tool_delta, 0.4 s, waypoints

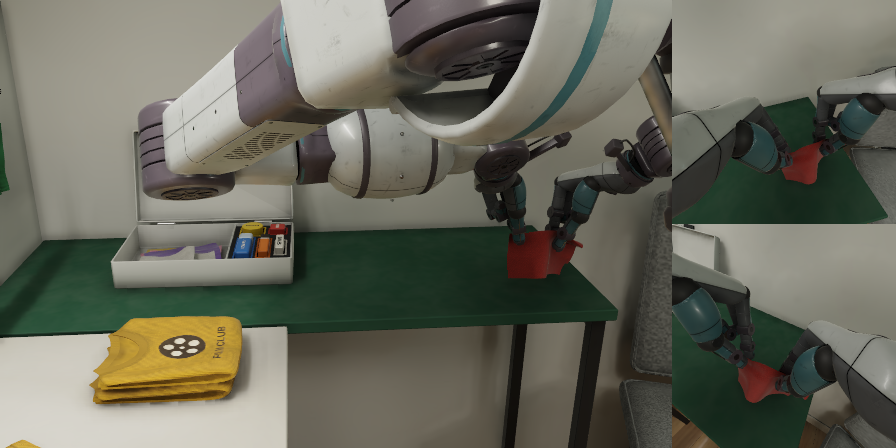R 395 432 1094, -35 93 -6, -28 -4 96, 0, tips 21 47 154, 26 65 155, 9 56 79. L 314 412 1075, 36 93 9, 16 4 -99, 0, tips 22 -48 154, 25 -66 155, 9 -54 84. Base. Camera 519, 0 35 94, 100 1 0

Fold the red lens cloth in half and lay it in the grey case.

R503502494500500500501t501513496i501488496m500500500 L498496495500500500501t500493498i501508498m500500500 B499500500
